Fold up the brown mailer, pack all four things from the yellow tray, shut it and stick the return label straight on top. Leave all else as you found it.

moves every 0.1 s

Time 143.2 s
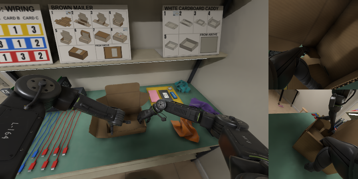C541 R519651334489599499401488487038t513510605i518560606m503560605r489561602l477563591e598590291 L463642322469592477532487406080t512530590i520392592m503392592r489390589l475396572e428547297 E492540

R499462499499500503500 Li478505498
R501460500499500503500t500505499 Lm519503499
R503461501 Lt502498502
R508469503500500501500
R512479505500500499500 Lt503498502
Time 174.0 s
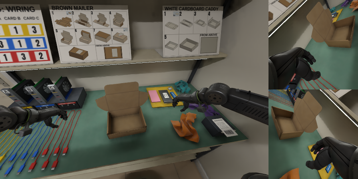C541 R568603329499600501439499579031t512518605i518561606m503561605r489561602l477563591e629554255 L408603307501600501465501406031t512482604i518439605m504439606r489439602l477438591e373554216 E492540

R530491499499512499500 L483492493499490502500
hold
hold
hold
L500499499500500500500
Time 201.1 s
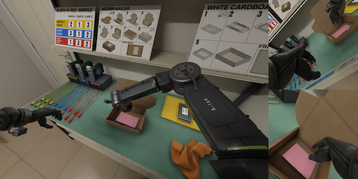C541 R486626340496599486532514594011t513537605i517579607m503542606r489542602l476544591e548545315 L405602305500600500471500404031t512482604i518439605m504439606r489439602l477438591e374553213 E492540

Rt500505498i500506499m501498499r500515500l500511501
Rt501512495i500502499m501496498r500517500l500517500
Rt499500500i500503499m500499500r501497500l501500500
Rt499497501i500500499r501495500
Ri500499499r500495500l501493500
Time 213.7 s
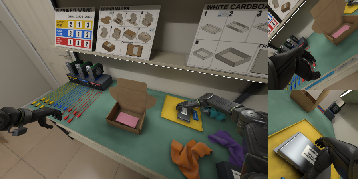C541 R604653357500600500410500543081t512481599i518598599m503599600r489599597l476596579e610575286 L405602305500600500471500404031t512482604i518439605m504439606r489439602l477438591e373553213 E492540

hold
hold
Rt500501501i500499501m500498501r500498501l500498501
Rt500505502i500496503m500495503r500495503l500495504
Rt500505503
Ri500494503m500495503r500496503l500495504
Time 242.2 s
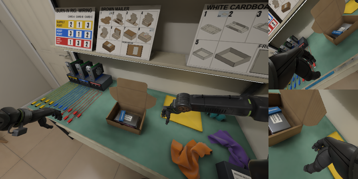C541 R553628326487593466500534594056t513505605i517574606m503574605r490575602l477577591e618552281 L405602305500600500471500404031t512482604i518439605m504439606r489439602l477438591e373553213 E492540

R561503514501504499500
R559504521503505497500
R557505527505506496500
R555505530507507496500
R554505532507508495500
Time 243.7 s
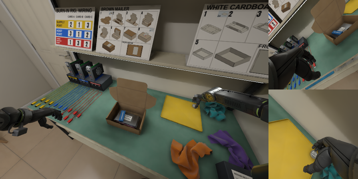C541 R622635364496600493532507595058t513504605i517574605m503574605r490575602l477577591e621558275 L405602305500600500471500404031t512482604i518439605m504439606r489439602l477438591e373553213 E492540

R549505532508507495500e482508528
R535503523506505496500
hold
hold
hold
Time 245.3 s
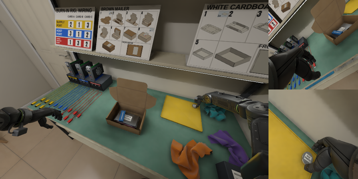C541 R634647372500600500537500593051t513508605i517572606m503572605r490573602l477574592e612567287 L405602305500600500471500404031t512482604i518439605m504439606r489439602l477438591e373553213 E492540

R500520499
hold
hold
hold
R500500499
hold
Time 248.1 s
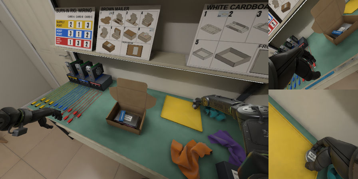C541 R634653373500600500537500593038t513514604i518564606m503564605r489558602l477560592e610571288 L405602305500600500471500404031t512482604i518439605m504439606r489439602l477438591e373553213 E492540

hold
hold
Rt500513498
hold
hold
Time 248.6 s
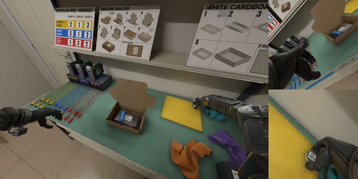C541 R634653373500600500537500593037t512514604i517564606m503564605r489558602l477560592e610571288 L405602305500600500471500404031t512482604i518439605m504439606r489439602l477438591e373553213 E492540

R500495499i500492498m501494498
R500490498t501514497
R500484498
R499480498
R499477499
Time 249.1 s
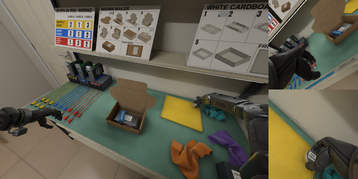C541 R634648372500600500537500593037t512514604i518563605m504564605r489558602l477560592e612568287 L405602305500600500471500404031t512482604i518439605m504439606r489439602l477438591e373553213 E492540

R500477499e506484496
R500483499e504489498
hold
hold
hold
hold
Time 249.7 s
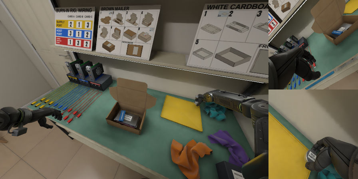C541 R634643373500600500537500593037t512514604i518563605m504564605r489558602l477560592e614564286 L405602305500600500471500404031t512482604i518439605m504439606r489439602l477438591e373553213 E492540

R493486495499499500500
R485476490498498501500
R472474481496496502500
R460480473495495503500
R451487468494493504500
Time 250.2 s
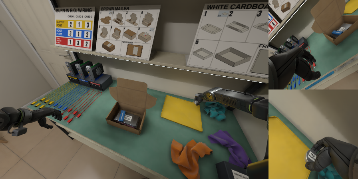C541 R626636368498600497534504594037t512514604i518563605m504564605r489558602l477560592e618558279 L405602305500600500471500404031t512482604i518439605m504439606r489439602l477438591e373553213 E492540

R447491466493493504500
R447492465492492505500
R447492465492492505500
R447493465492492505500
R446493465492492505500e505496491
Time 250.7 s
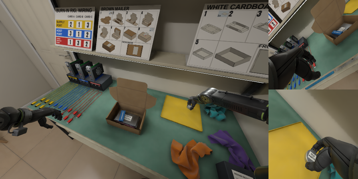C541 R604633354494599486523515596037t512514604i518563605m504564605r489558602l477560592e623557271 L405602305500600500471500404031t512482604i518439605m504439606r489439602l477438591e373553213 E492540

R446492465492492505500e504496494
R446492465492492505500e502496497
R446493465492493505500e501498499
R446493464492493505500e499498502
R446493465492492505500e498498505
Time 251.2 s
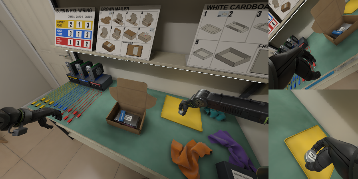C541 R584630341490597477513524596037t512514604i518563605m504564605r489558602l477560592e624556269 L405602305500600500471500404031t512482604i518439605m504439606r489439602l477438591e373553213 E492540

R446493465493492504500e496498509
R445494467493493504500e493498515
R444494470494494503500e489496521
R441495476e485495530
R439495483498497501500e478493538
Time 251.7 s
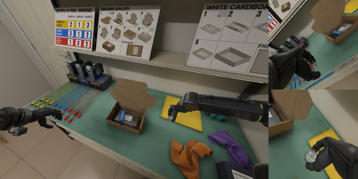C541 R559627327489594467502534594037t512514604i518563605m504564605r489558602l477560592e621554275 L405602305500600500471500404031t512482604i518439605m504439606r489439602l477438591e373553213 E492540

R437496492500499500500e470494546
R437496500503500499500e460495551
R437497506505502497500t502514498e453495553
R437497510507503497500e448495551
R438497513507504496500
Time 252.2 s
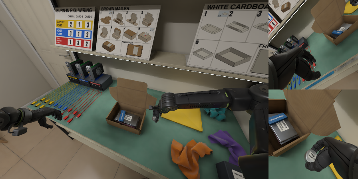C541 R536626326491595469503531595037t513514604i518563605m504564605r489558602l477560592e605552296 L405602305500600500471500404031t512482604i518439605m504439606r489439602l477438591e373553213 E492540

R438498513508505496500
R438498514508505496500e430493539
R438498514508505496500e426482533
R438497514508504496500e422477526
R442497513508504496500e421478518
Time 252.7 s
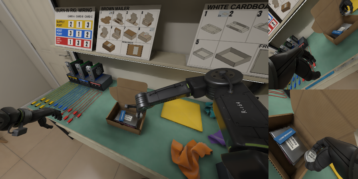C541 R507626334496598481512520597037t514514604i518563605m504564605r489558602l477560592e576547312 L405602305500600500471500404031t512482604i518439605m504439606r489439602l477438591e373553213 E492540

R459497509506503497500e443483509
R479498504
hold
hold
hold
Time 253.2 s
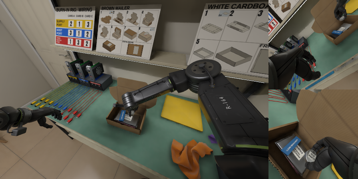C541 R497625336498599486515514598037t514514604i518563605m504564605r489558602l477560592e562542314 L406601305500600500471500404031t512482604i518439605m504439606r489439602l477438591e374553213 E492540

hold
hold
hold
R502500500t500514498
hold
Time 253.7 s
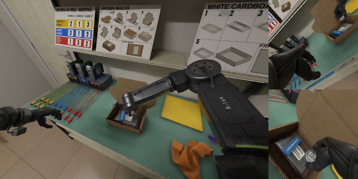C541 R497625336498599486515514598037t514514604i518563605m504564605r489558602l477560592e562543314 L405601305500600500471500404031t512482604i518439605m504439606r489439602l477438591e374553213 E492540

hold
hold
hold
R503514503508500499500
R504529505514500498500
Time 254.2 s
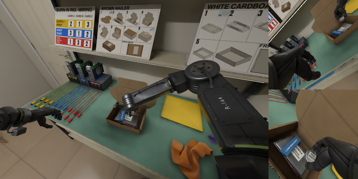C541 R498627337499599490515510598037t513514604i518563605m504564605r489558602l477560592e562543314 L405601305500600500471500404031t512482604i518439605m504439606r489439602l477438591e374553213 E492540

R503541505513500498500
R502544502509500499500e484530504
R502538500e488526502 Le500498502
R501530499e490519501
R502519499
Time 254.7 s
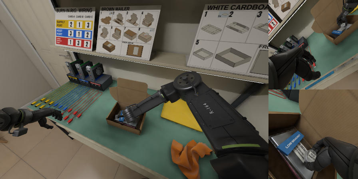C541 R498643339501600500515500599037t513514604i518563605m504564605r489558602l477560592e556554315 L405602305500600500471500404031t512482604i518439605m504439606r489439602l477438591e374552213 E492540

R501508499
R501502499
hold
hold
Rt500507499i500497500m500497499
Rt501500500i500499500m500499500
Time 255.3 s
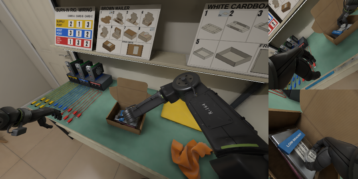C541 R498644339500600500515500599037t513514604i518563605m504564605r489558602l477560592e555555315 L405601305500600500471500404031t512482604i518439605m504439606r489439602l477438591e374553213 E492540

Rt500499500i500501500m500501500r500501500l500501500
Rt500499500i500502500m500502500r500502500l500502500
Rt500499500i500503500m500503500r500503500l500503500
Rt500498500i500503500m500503500r500504500l500504500
Rt500492500i500508500m500508500r500512500l500513500
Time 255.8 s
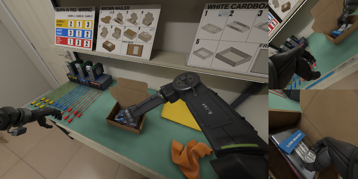C541 R498644339500600500515500599044t513511605i518567605m504567605r489562602l478564592e555555315 L405601305500600500471500404031t512482604i518439605m504439606r489439602l477438591e374553213 E492540

Rt499493500r500513500l500513500
Rm500505500
Rl500502499
hold
hold
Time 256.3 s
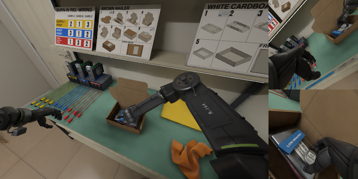C541 R498644339500600500515500599057t513504605i518573605m504573605r489574602l478573592e556555315 L405601305500600500471500404031t512482604i518439605m504439606r489439602l477438591e374553213 E492540

R501490499t500501500
R501473498
R506459496499500500500
R515453493498499500500e524466496
R528458491497497500500e535466493
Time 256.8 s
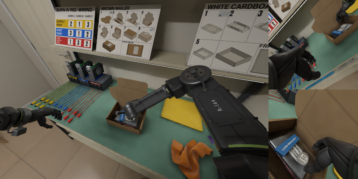C541 R501632338500600499515501599056t513505605i518574605m504574605r489574602l478572592e560548315 L405602305500600500471500404031t512482604i518439605m504439606r489439602l477438591e374553213 E492540

R542468489495496500500e547471489
R552478488494495500500e557476484
R557483487493495500500e561481479
R558485487493495500500e562484474
R558486486493495500500e565494469
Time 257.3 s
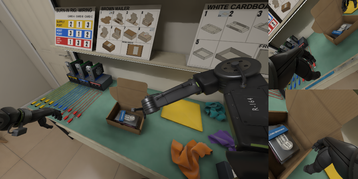C541 R521623333500600491508509599056t513505605i518574605m504574605r489574602l478572592e582538308 L405602305500600500471500404031t512482604i518439605m504439606r489439602l477438591e373553213 E492540

R558486486493495500500e569504462
R558486486493495500500e569514456
R558486486493495500500e565520450
R558486487493495500500e560521445
R558487487494495500500
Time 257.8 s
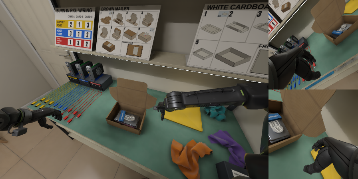C541 R545617327501598482500518598056t513505605i518574605m504574605r489574602l478572592e610543289 L405602305500600500471500404031t512482604i518439605m504439606r489439602l477438591e373553213 E492540

R558487486494495500500
R557486486494495500500
R557486486493495500500
R557486487493494499500
R558486487493494499500
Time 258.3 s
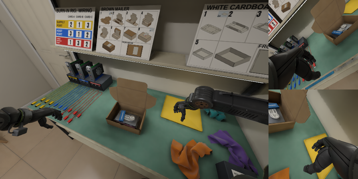C541 R567612322502597474493526596056t513505605i518574605m504574605r489574602l478572592e626552264 L405602305500600500471500404031t512482604i518439605m504439606r489439602l477438591e373553213 E492540

R547489489494495500500
R530493492
hold
hold
hold
